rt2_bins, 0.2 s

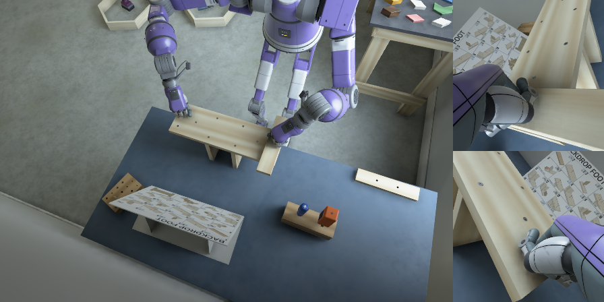R 503 -281 160, 2 0 -100, 82 57 2, 0, tips 38 81 84, 21 44 63, 6 40 64, -10 38 59. L 508 128 186, 3 0 -100, -66 75 -2, 0, tips 37 -80 82, 21 -42 63, 5 -40 63, -10 -37 59. Base. Camera 1007 196 1194, -36 -22 -91, -37 93 -8

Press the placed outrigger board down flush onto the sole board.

0 128 128 126 128 128 128 255 126 129 126 128 128 128 128 128 128 128 128 128 128 128 126 128 128 128 255 128 125 129 128 128 128 128 128 128 128 128 128 128 128 128
